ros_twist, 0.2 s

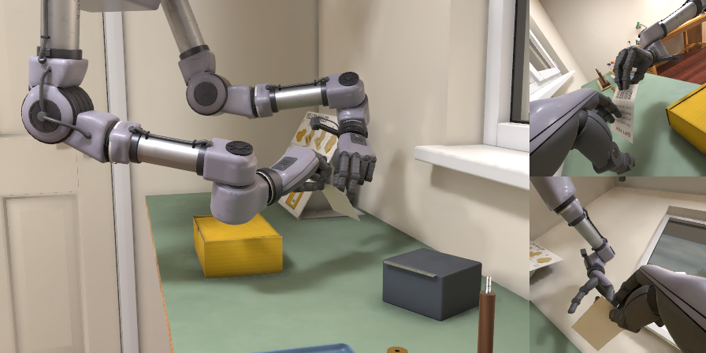R 410 -9 981, 57 67 -48, 31 36 88, 0, tips 15 40 123, 21 54 125, 5 52 125, -12 41 61, -27 39 55. L 446 75 941, -18 -26 -95, -24 95 -21, 62, tips 15 -8 124, 24 -86 125, 5 -86 125, -11 -40 66, -27 -38 59. Base. Camera 468 -1175 1180, -14 98 -16, 99 14 -1

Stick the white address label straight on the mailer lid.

right_twist: {linear: {x: 0.000, y: 0.000, z: 0.000}, angular: {x: 0.00, y: 0.00, z: 0.00}}
right_gripper: {position: 0.001}
right_thumb: {thumb_x: 0.000, thumb_y: 0.000, thumb_z: 0.000}
right_index: {index_x: 0.000, index_y: 0.000, index_z: 0.000}
right_middle: {middle_x: 0.000, middle_y: 0.000, middle_z: 0.000}
right_ring: {ring_x: 0.000, ring_y: 0.000, ring_z: 0.000}
right_little: {little_x: 0.000, little_y: 0.000, little_z: 0.000}
left_twist: {linear: {x: 0.000, y: 0.000, z: 0.000}, angular: {x: 0.00, y: 0.00, z: 0.00}}
left_gripper: {position: 0.063}
left_thumb: {thumb_x: 0.000, thumb_y: 0.000, thumb_z: 0.000}
left_index: {index_x: 0.000, index_y: 0.000, index_z: 0.000}
left_middle: {middle_x: 0.000, middle_y: 0.000, middle_z: 0.000}
left_ring: {ring_x: 0.000, ring_y: 0.000, ring_z: 0.000}
left_little: {little_x: 0.000, little_y: 0.000, little_z: 0.000}
cmd_vel: {linear: {x: -0.197, y: 0.192}, angular: {z: -0.52}}
